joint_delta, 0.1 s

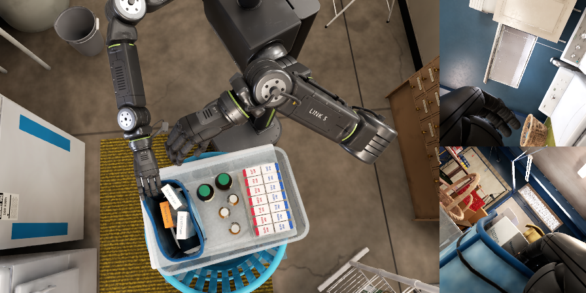R joints 110 -9 -118 70 -123 -5 -126, 515 284 1241, 25 53 -81, 11 81 57, 53, tips 7 -4 104, 18 61 105, 4 64 105, -10 69 102, -29 100 76. L joints 14 116 40 114 95 -69 15, 397 321 1553, 55 32 -77, -82 34 -45, 33, tips 13 -16 104, 18 -62 105, 3 -63 105, -11 -63 103, -24 -65 92. Torso joints 865. Camera 400 470 2136, -11 -21 -97, -86 50 -1

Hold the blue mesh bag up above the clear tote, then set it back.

R568490465501522469553501t500500500i500500500m500500500r500500500l500500500 L501500500500500499500526t500514500i500486500m500486500r500486500l500487499
